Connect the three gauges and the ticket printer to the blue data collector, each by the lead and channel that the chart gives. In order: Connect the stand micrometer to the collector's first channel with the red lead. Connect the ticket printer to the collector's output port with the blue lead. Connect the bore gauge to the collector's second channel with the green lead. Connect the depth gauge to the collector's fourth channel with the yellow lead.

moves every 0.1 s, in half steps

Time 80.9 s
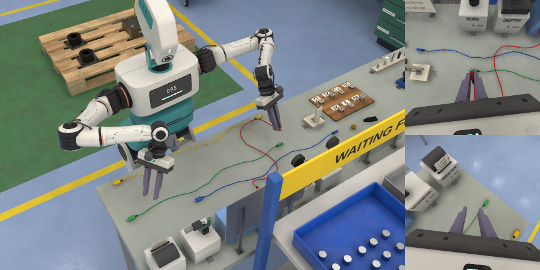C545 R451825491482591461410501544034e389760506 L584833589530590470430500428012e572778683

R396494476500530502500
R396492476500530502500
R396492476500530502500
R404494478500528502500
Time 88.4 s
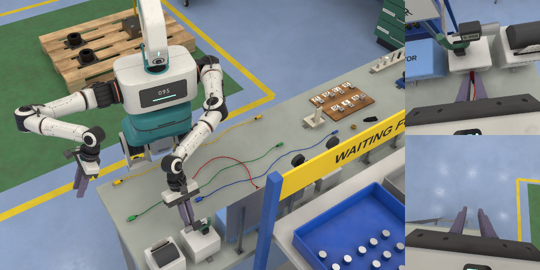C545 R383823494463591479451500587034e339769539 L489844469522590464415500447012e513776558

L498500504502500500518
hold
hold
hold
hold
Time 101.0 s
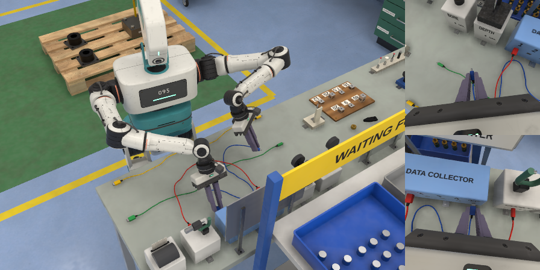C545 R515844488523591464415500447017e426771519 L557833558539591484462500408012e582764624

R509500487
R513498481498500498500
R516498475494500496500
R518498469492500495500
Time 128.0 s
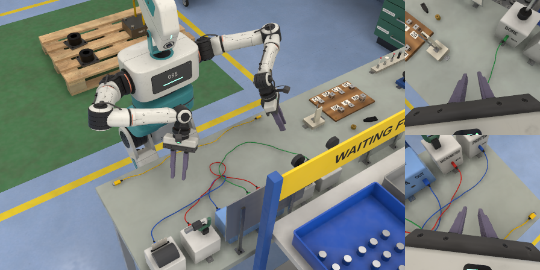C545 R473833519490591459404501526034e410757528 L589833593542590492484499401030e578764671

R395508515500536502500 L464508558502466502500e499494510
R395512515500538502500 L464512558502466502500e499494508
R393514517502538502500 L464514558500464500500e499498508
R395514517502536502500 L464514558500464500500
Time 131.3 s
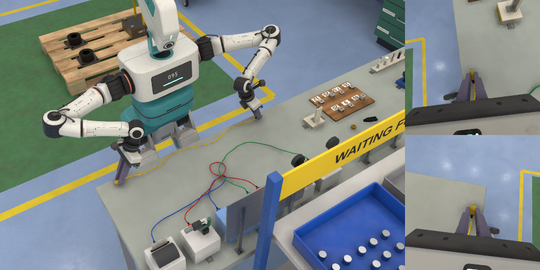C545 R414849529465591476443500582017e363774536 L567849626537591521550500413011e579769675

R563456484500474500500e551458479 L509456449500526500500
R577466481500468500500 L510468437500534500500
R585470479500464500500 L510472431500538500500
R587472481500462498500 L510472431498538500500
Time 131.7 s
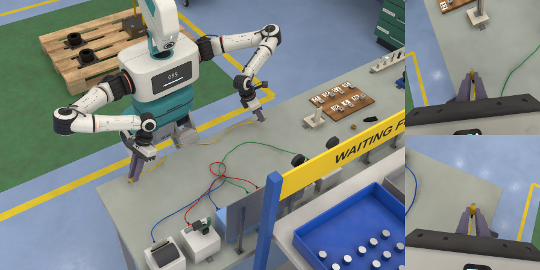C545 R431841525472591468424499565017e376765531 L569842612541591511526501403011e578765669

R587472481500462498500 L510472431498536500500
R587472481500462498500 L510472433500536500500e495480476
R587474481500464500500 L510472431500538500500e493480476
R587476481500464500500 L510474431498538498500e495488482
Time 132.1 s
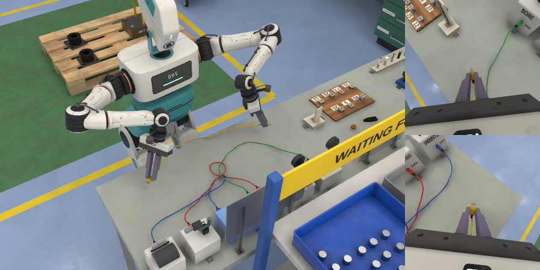C545 R450835520482591462409499541017e389760528 L571835597542591500497501400011e577761664

R587478481500462498500 L510480433498536500500e495494480
R587484481500462498500 L508484431500536500500e497494480
R587490481500462498500 L508490429500538500500e497498478
R589496480500464498500 L508496429498538500500e497502478
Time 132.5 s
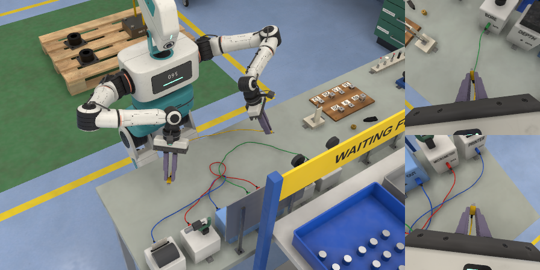C545 R467832516492591459401499516017e400757528 L573832583540591489473501404011e576760659

R591502482500464498500 L508502429498536500500
R591508482498462498500 L508506429498536500500
R589512482498462498500 L508512427498538500500
R589512482500462498500 L508514427498538498500
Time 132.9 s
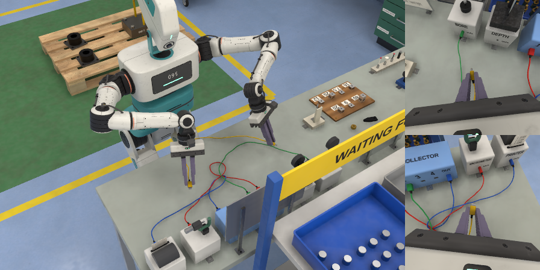C545 R490834512506591458401499484017e412759527 L575834565535591477444500417012e575762653

R591512482500462498500 L508514429500538498500
R591514482500464498500 L506512430500536500500e492508468
R589514482500464500500 L506512430498536500500
R587516481500464500500 L508516429498536500500
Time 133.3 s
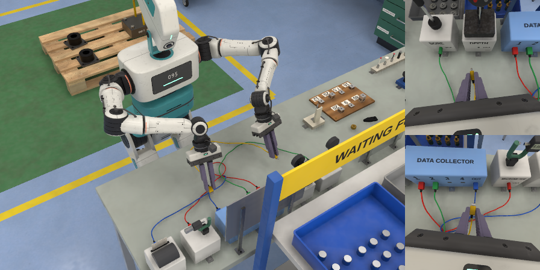C545 R510837508517591462410499457017e423763528 L576837550527591468423500436012e573765645

R578526471500472498500e547526507 L516528429500528500500
R566536460498482498500e545528509 L526538430500520500500
R545530455498490498500 L526530442
R530516462 L524514460498502498500
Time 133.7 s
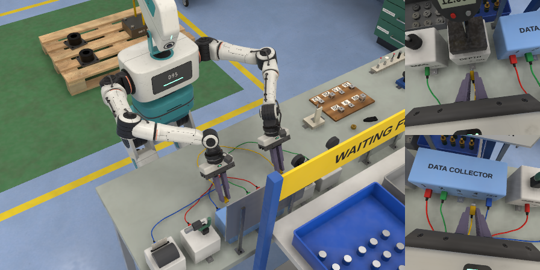C545 R523843499522591464416499446017e434770530 L581844536522591465416500446012e570772635

R513504479 L513504479
R502502494
hold
hold
R500500500
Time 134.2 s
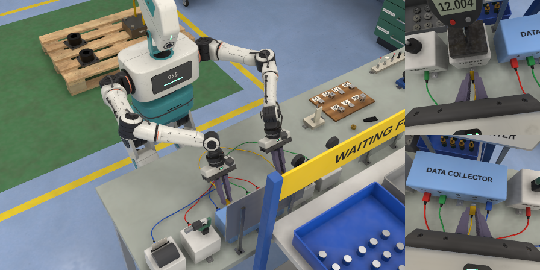C545 R524844497522591464415500447017e435771530 L582844534523591464416500446012e569773632

hold
hold
R504498494 L502498496
R505498490 L503498490
R505500490 L505498490
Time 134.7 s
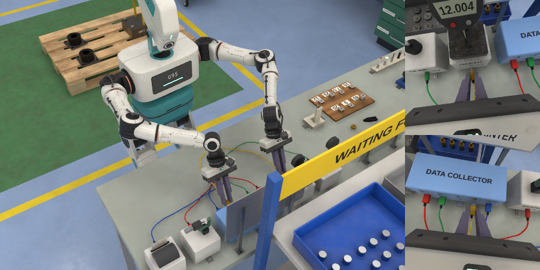C545 R525844496522591464415500447017e436771530 L583844533523591465416500446012e568773631

R507500490 L505500490
R509498487 L507500488
R509500485 L509500485
R511500479498500498500 L513498481496500498500
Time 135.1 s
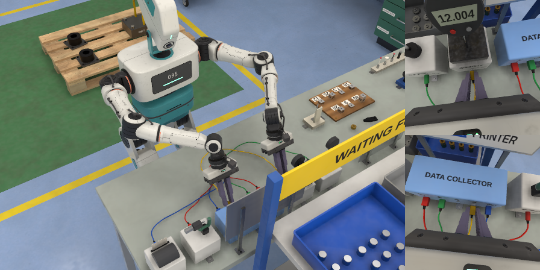C545 R526843495522591465416500446017e438772531 L584844531522591465416500446012e567774629

R516500471494500494500 L518498473492500497500
R520500467492500495500 L522498471492500495500
R522500463490500493500 L524498466492500495500
R518498469 L520498473492500495500
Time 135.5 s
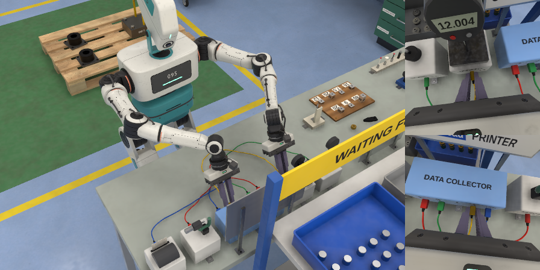C545 R527844493522591464416499447017e440773532 L585844529523591465415500447012e565776627

R518498473 L517498477492500495500
R509500487496500496500 L507498492496500498500
R500500500500500498500 L498498504498500500500e509486515
R496500502 L497498508500500500500
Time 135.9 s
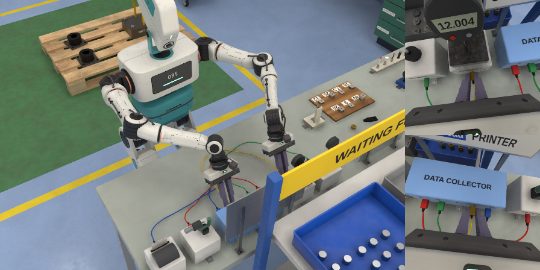C545 R527844493522591464415499447017e439772531 L585844529523591464415500447012e566774628

R498500502
hold
hold
hold
R498500502502500500517 L498500506502498502519
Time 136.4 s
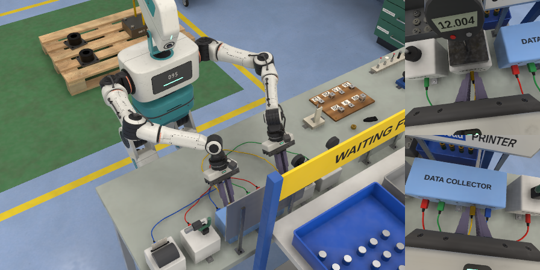C545 R527844493523590464415500447017e438772531 L585844529523590464415500447011e567774629

hold
hold
hold
hold
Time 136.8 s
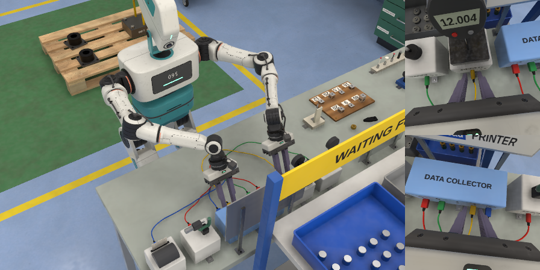C545 R527844494523591465416500446034e438772531 L584844530523591465416500446030e567774629

hold
R498496502 L498496502
R491474513 L491474513
R482452527500500500511 L482450527500500500512
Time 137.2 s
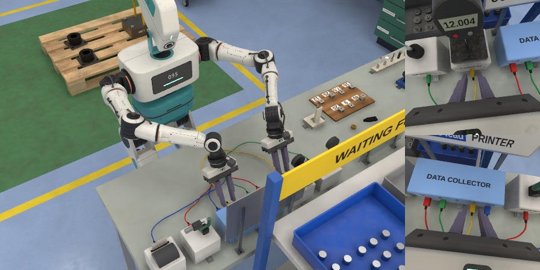C545 R525840495523591465415500447043e437771531 L583840532523591465416500446030e567773630

R471440548 L469440548
R460442565500500500511 L458442565500500500525e522456563
R452444573 L454446573e520458567
R452448573500500502504 L452450573500500500507e516466563
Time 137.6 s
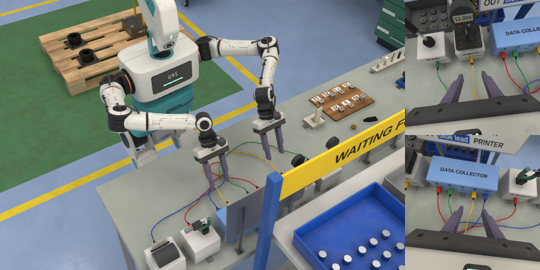C545 R516827510523590464416500446060e427761529 L574827546523590464416500446060e572764643

R463460556 L463462556e509474546
R476476538 L478476537502500502500
R489490517 L489490517
R498498504
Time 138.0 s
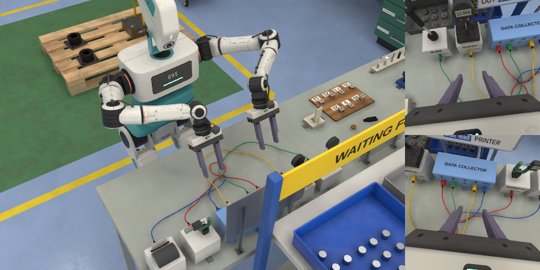C545 R512822517523590464416500446060e422757530 L570823553523590464416500446060e573760650

L500500500
L500500500
hold
hold
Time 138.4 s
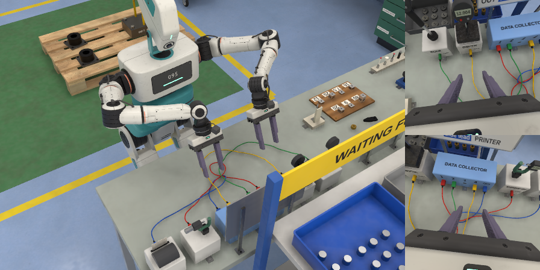C545 R512822517522591464416500446060e422757530 L570823554523591464416500446060e573760650

hold
hold
hold
hold
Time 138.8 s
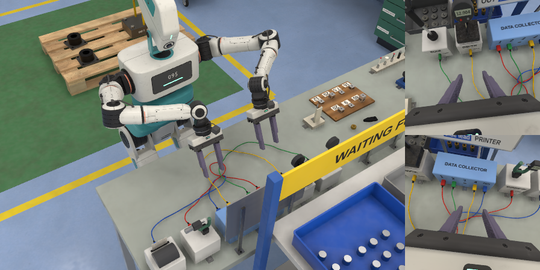C545 R512822517522591464416500446060e422757530 L570823553523591464416500446060e573760650

done
